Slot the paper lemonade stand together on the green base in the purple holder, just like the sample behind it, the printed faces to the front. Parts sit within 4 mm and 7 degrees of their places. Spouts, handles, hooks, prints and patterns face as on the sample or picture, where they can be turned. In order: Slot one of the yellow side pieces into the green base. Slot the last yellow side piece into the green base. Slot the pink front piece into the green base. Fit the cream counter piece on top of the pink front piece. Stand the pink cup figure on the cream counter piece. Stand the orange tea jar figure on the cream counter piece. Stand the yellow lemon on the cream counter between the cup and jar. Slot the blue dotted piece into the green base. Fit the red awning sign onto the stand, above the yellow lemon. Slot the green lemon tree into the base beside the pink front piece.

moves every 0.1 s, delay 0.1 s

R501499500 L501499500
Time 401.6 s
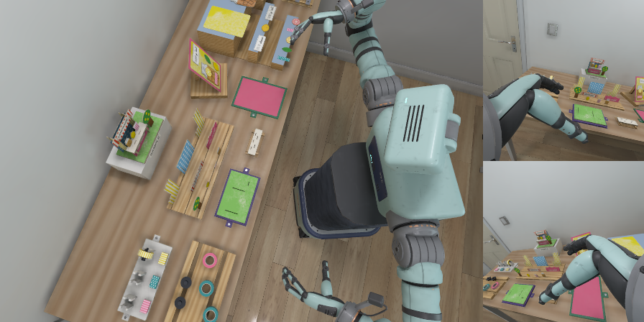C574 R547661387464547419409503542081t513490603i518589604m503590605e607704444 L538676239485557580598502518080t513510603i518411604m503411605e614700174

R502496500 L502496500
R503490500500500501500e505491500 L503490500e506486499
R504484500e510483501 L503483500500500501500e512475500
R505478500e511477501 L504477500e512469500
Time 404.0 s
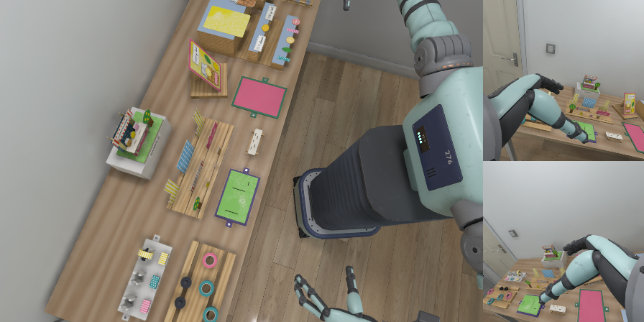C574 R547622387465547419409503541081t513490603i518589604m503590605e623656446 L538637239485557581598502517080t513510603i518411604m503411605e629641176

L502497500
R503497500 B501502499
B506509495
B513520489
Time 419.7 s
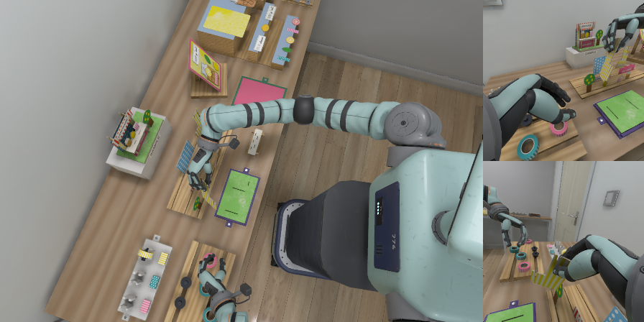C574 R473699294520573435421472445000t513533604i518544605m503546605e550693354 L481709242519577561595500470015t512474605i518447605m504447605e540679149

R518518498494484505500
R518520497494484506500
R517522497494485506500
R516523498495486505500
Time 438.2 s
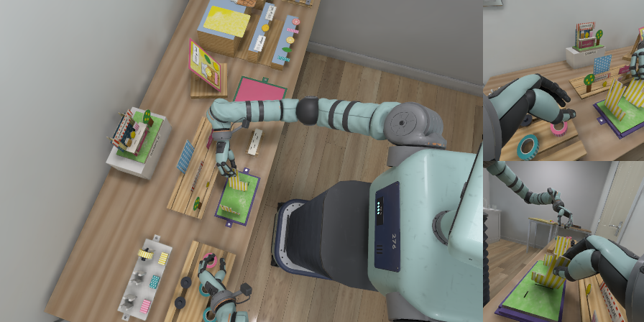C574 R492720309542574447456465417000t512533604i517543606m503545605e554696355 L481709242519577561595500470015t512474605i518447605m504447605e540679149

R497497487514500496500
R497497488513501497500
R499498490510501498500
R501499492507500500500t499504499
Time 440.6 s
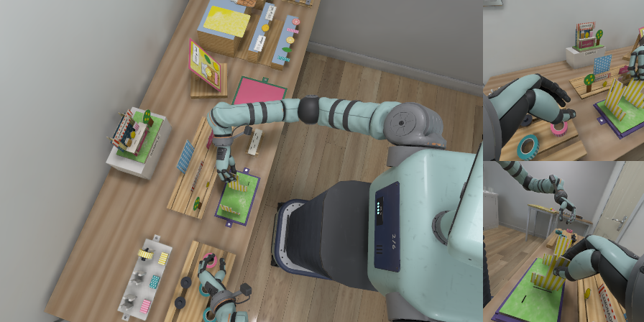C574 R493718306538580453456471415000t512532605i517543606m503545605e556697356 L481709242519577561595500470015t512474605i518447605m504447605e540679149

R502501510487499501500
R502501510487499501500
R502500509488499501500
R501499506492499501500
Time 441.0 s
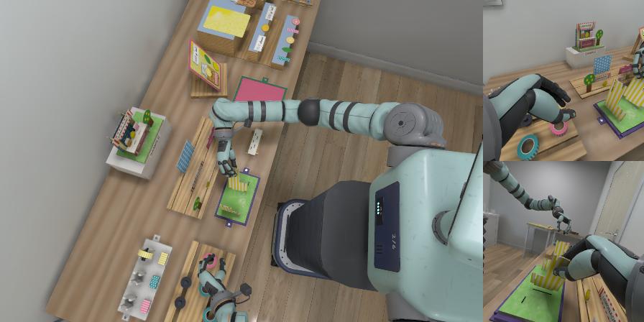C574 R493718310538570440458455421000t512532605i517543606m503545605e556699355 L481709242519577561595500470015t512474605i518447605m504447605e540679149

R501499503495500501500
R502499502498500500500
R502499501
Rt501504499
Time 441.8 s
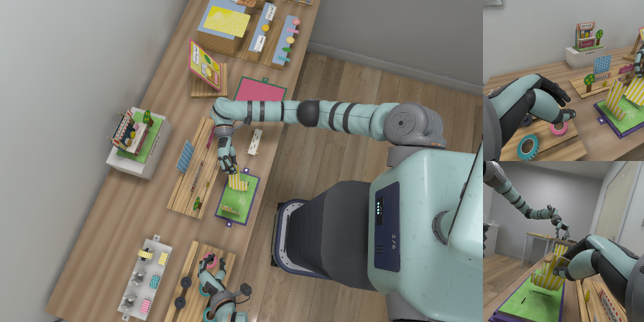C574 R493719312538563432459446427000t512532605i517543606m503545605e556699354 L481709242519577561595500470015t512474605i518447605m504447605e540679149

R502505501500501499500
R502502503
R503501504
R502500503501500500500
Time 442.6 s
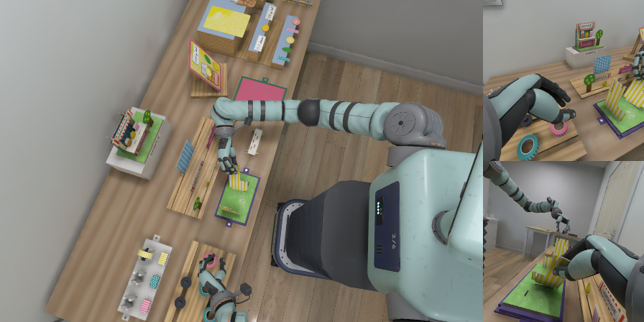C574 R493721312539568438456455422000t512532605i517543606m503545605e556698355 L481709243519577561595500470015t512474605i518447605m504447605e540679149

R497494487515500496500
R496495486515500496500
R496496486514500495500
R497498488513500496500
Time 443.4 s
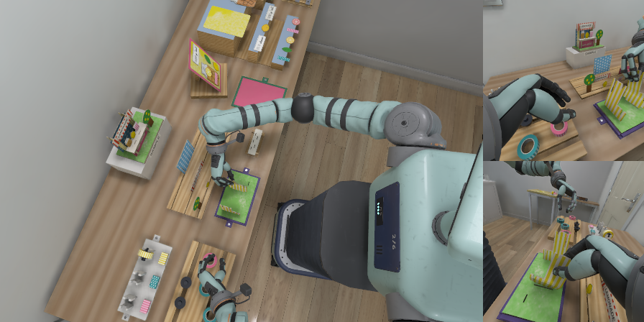C574 R490719303548582468453493412000t512532605i517543606m503545605e549691355 L481709242519576561595500470015t512474605i518447605m504447605e540679149

R505499499501500504500
R505499500501500504500
R505499499501500505500
R505500499501500505500
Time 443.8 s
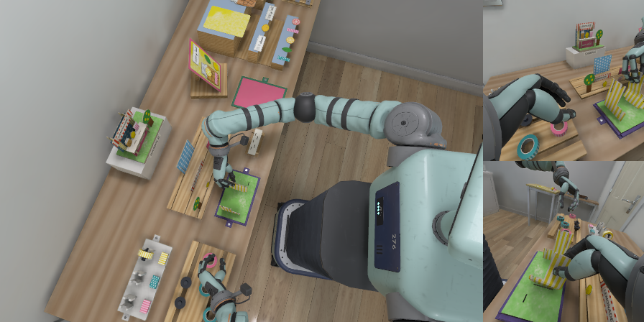C574 R492719301543586471453494412000t512532605i517543606m503545605e551692356 L481709242519577561595500470015t512474605i518447605m504447605e540679149

hold
hold
hold
R501496501499500501500
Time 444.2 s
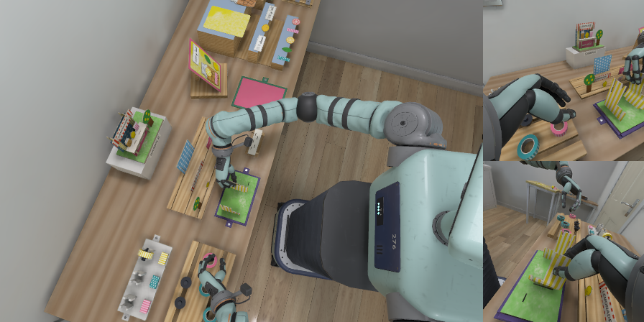C574 R492719301539588472453493412000t512532605i517543606m503544605e553694357 L481709242519577561595500470015t512474605i518447605m504447605e540679149

R502493502498499501500
R502495505494499500500
R501498508490500501500
R502500510488500501500
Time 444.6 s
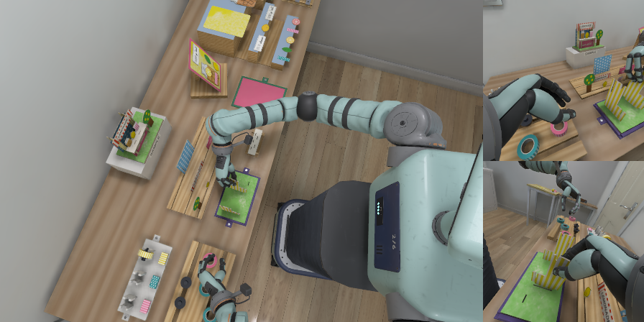C574 R493718302539587469454489412000t512532605i517543606m503545605e553694358 L481709242519576561595500470015t512474605i518447605m504447605e540679149

R502500511487499501500
R502500511486499501500
R502500510486499501500
R502500510486499501500
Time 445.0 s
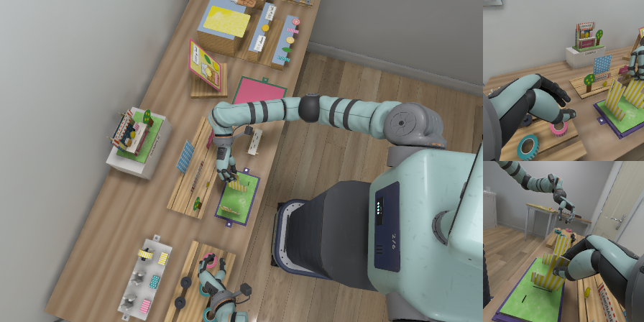C574 R493718306538579452455471416000t512532605i517543606m503545605e556697357 L481709242519577561595500470015t512474605i518447605m504447605e540679149

R502501510487499501500
R502501510488499501500
R502500509488499501500
R502499506491499501500
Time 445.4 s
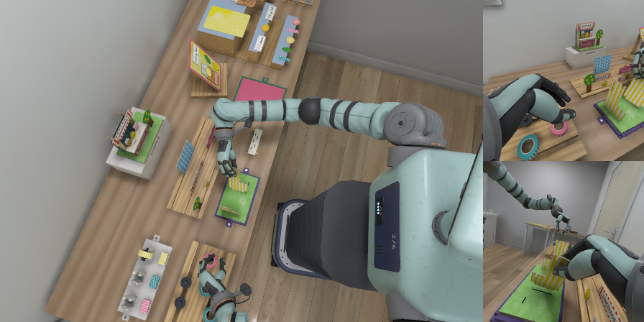C574 R493718310537569438456454423000t512532605i517543606m503545605e557698356 L481709242519577561595500470015t512474605i518447605m504447605e540679149

R501499504495500501500
R501499502498500500500
hold
hold
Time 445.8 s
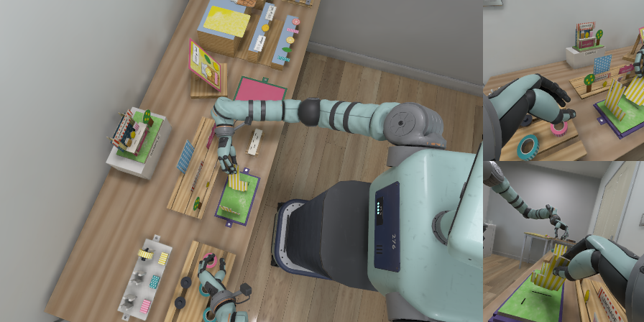C574 R493719312537563432457446427000t512532605i517543606m503545605e557699355 L481709242519577561595500470015t512474605i518447605m504447605e540679149

R501502499501499501500
R501505500501498502500
R502504501
R502502503
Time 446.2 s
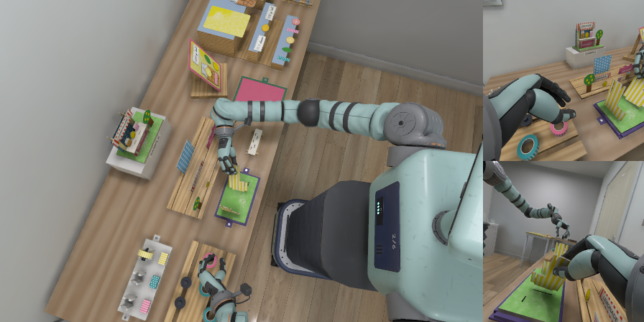C574 R493720312537564433459446426000t512532605i517543606m503545605e556698355 L481709242519577561595500470015t512474605i518447605m504447605e540679149

R503501505
R502501504501500500500
R500498498506500498500
R498494491512500496500
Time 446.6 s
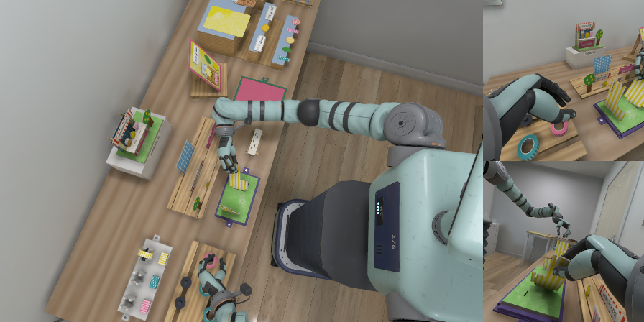C574 R494721313538564433460447426000t512532605i517543606m503545605e556698355 L481709242519577561595500470015t512474605i518447605m504447605e540679149

R498492488515500495500
R497493487515500495500
R497494487515500496500
R497495486515500496500
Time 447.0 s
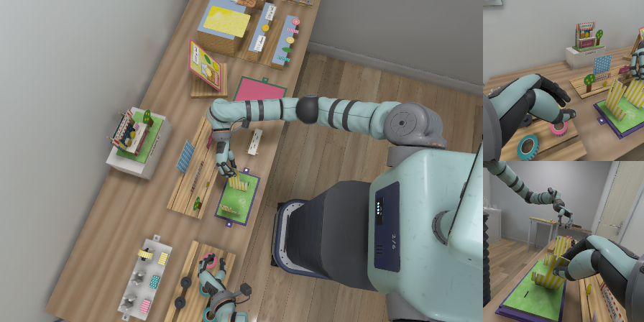C574 R492720309543574448456466417000t512532605i517543606m503545605e554695356 L481709242519577561595500470015t512474605i518447605m504447605e540679149

R496496486514500496500
R497497488513500496500e488492493
R499498490511500498500
R500498492508500500500
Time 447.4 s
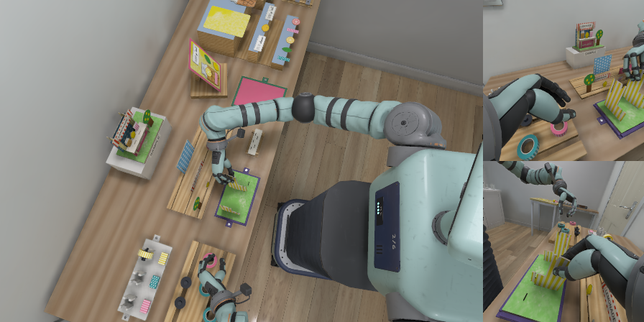C574 R491719304548580465455488412000t512532605i517543606m503545605e549691355 L481709242519577561595500470015t512474605i518447605m504447605e540679149

R502499496504501502500
R504499498502500504500
R505499499501500505500
R505499500501500504500
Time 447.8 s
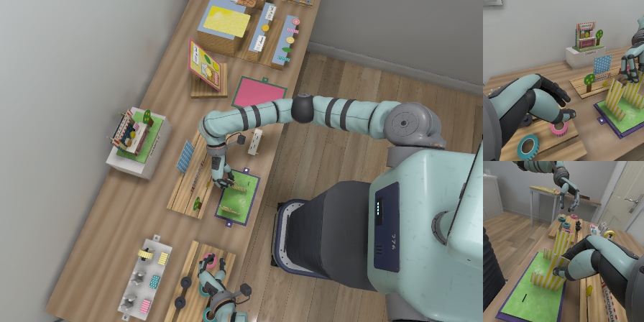C574 R491719301546584472455494411000t512532605i517543606m503545605e549691355 L481709242519577561595500470015t512474605i518447605m504447605e540679149

R505498499501500504500
R505498499501500505500
hold
hold
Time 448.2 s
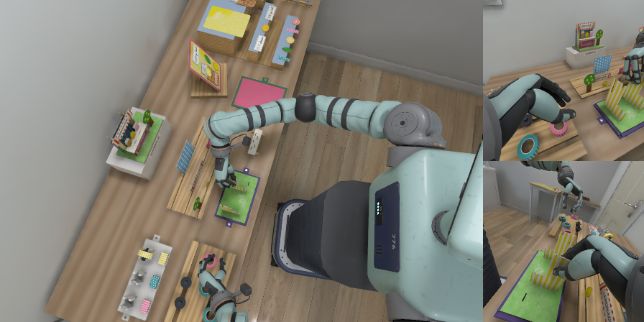C574 R492719301539588473455493411000t512532605i517543606m503545605e552693356 L481709242519577561595500470015t512474605i518447605m504447605e540679149

hold
hold
R502499499
hold
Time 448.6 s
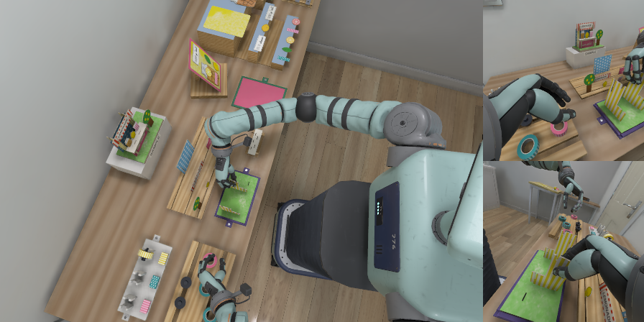C574 R492719301539588473455492411000t512532605i517543606m503545605e552693357 L481709242519577561595500470015t512474605i518447605m504447605e540679149

R502499500501500501500
hold
R502499500500500501500
R502500500500500501500
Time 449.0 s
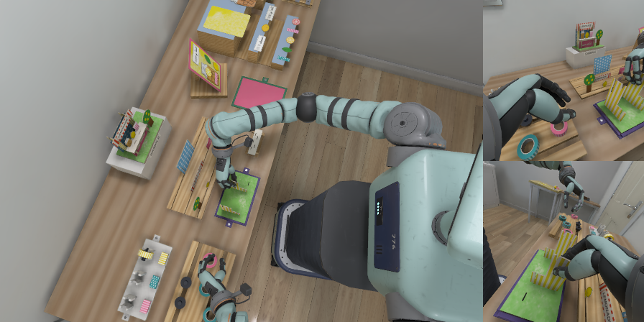C574 R493719301538589474455493411000t512532605i517543606m503545605e553694357 L481709242519577561595500470015t512474605i518447605m504447605e540679149

R502500500500500501500
R502499500500500501500
hold
R502499500
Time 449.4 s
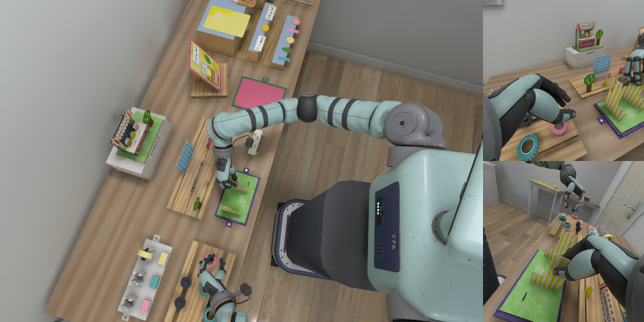C574 R493720301537589474456492411000t512532605i517543606m503545605e553694357 L481709242519577561595500470015t512474605i518447605m504447605e540679149

R502499500500500501500t500504499i500497499
Rt500501500i500499500m500499500
Rt500499500i500501500m500501500
Rt500498500i500501500m500502500
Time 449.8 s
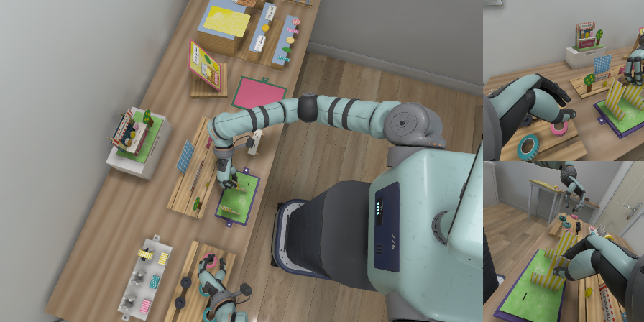C574 R493720301536589474456492411000t512532605i517543606m503545605e554695357 L481709242519577561595500470015t512474605i518447605m504447605e540679149

Rt500498500i500503500m500502500
Rt500498500i500505500m500503500
Rt500495500i500512501m500506500
Rt501494499i500512499m500507499
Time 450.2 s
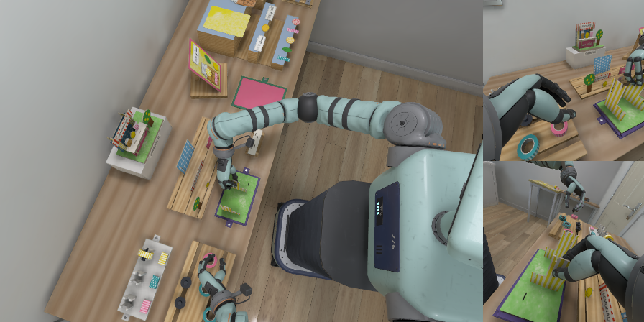C574 R493720301536589474456492411003t512529605i517543606m503547606e554695357 L481709242519577561595500470015t512474605i518447605m504447605e540679149

Rt501497500i500508499m500505500
Ri500503499
hold
hold
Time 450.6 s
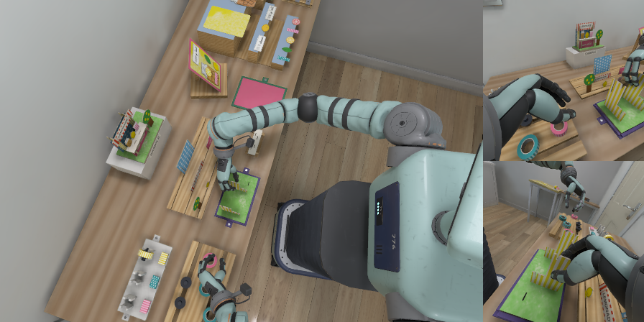C574 R493720301536589474456492411016t513525605i517553605m503553605e554695357 L481709242519577561595500470015t512474605i518447605m504447605e540679149

R500493501
R498486501
R496479502
R494475503
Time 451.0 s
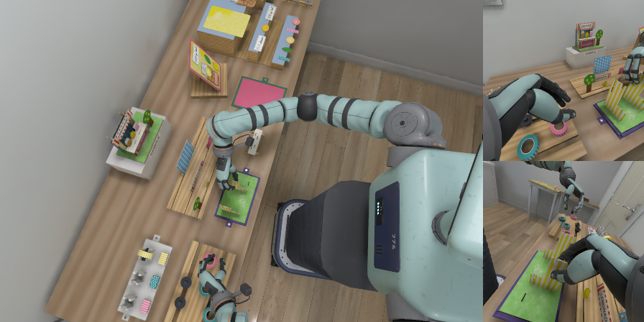C574 R493717301536589474456492411015t513525605i517553605m503553605e553693358 L481709242519577561595500470015t512474605i518447605m504447605e540679149

R493475507501504499500
R492477512502509499500
R490484519503513499500
R490491525503515499500
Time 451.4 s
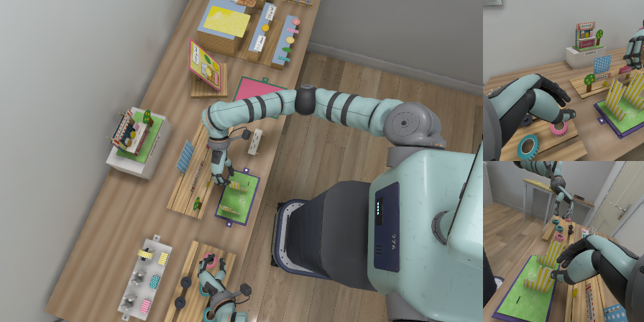C574 R489707304535590473450494414015t513525605i517553605m503553605e550687361 L481709242519576561595500470015t512474605i518447605m504447605e540679149

R491497526503517499500
R492501525504517499500
R493503524504517499500e509502508
R493505522504517499500
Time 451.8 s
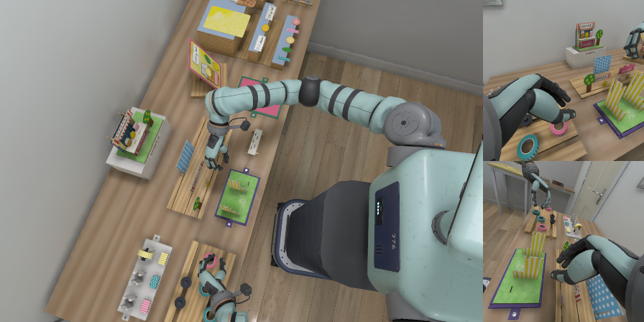C574 R485706314531590470432498426015t513525605i517553605m503553605e553685367 L481709242519577561595500470015t512474605i518447605m504447605e540679149

R494506521504517499500
R495507520504517499500
R495507520504517499500
R496508519503517499500
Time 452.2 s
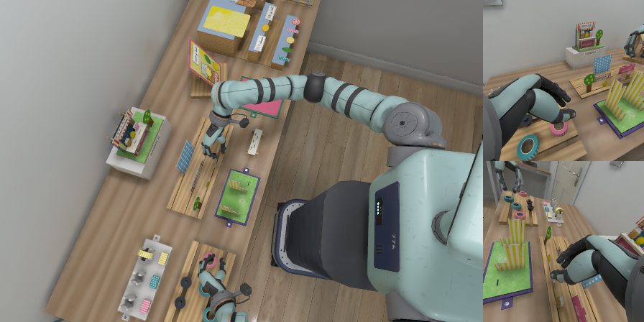C574 R481709324524592468414504449015t513525605i517553605m503553605e558686370 L481709242519577561595500470015t512474605i518447605m504447605e540679149

R496509519504517500500
R496509519504517499500
R496509519504517499500
R496510519504517499500
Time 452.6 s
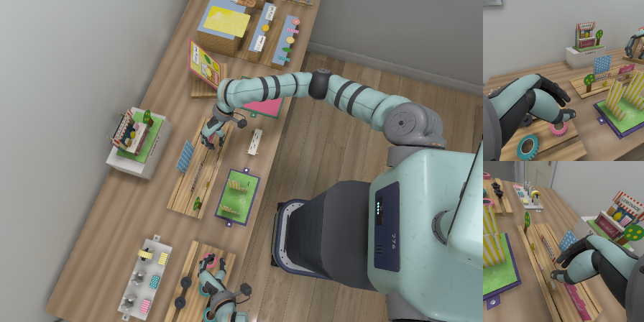C574 R478714333517593467404508474015t513525605i517553605m503553605e562686373 L481709243519577561595500470015t512474605i518447605m504447605e540679149

R496511519504517499500
R496511520504517499500
R495511521504517499500
R495512522504517499500
